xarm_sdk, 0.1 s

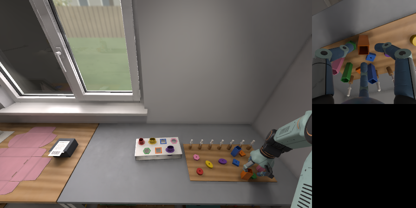R 402 -308 121, 0 1 -100, 75 66 0, 52, tips 0 -34 146, 30 17 146, -30 17 146. Base. Camera 57 213 799, 81 3 -58, 4 -100 0
arm.set_servo_cartesian([401.6, -308.3, 120.6, 179.9, -0.3, 131.5])
arm.set_gripper_position(314)
arm.move_thumb(0.0, -34.0, 146.1)
arm.move_index(29.7, 17.0, 145.9)
arm.move_middle(-29.9, 17.1, 146.4)
base.move(0.0, 0.0, 0.0)

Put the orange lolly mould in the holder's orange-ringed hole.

arm.set_servo_cartesian([401.6, -309.3, 115.6, 180.0, -0.3, 131.5])
arm.set_gripper_position(316)
arm.move_thumb(0.0, -34.7, 146.1)
arm.move_index(29.8, 17.3, 145.8)
arm.move_middle(-30.8, 17.5, 146.4)
base.move(-0.2, 0.1, 0.0)
